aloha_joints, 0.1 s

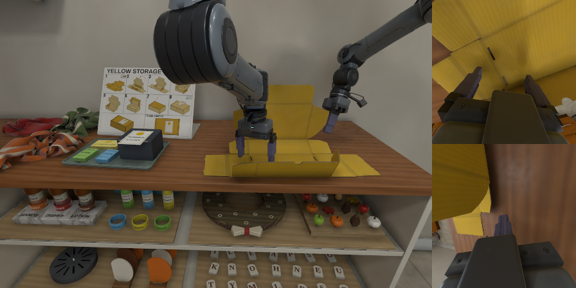R joints 50 24 -87 52 -69 4 20, 407 -178 56, -34 28 -90, 94 8 -33, 0. L joints -31 4 -22 105 12 -72 -23, 212 121 40, 2 -8 -100, -53 -85 6, 94. Torso joints 696. Base. Camera -456 219 383, 91 4 -41, 4 -100 -1
[-0.540, 0.068, -0.377, 1.835, 0.210, -1.252, -0.404, 1.00, 0.881, 0.421, -1.510, 0.901, -1.198, 0.074, 0.353, 0.00, 0.696, 0.000, 0.000, 0.000]

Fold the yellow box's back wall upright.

[-0.515, 0.079, -0.483, 1.803, 0.388, -1.225, -0.292, 1.00, 0.918, 0.231, -1.640, 0.614, -1.202, 0.277, 0.355, 0.00, 0.697, 0.000, 0.000, 0.000]
